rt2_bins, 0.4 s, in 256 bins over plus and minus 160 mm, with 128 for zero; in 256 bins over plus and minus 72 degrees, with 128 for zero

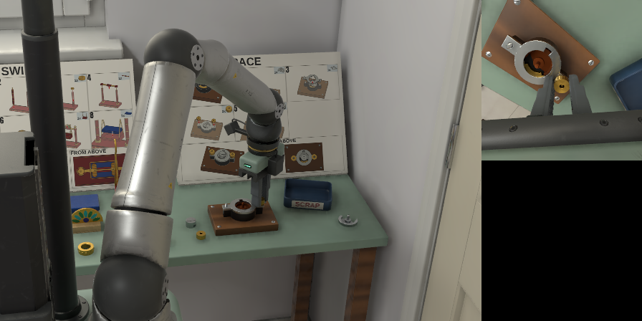R 365 453 57, 0 -1 -100, 73 69 0, 19. Camera -40 -990 995, 21 85 -49, 98 -22 4

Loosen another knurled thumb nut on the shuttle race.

0 128 128 128 128 128 217 255
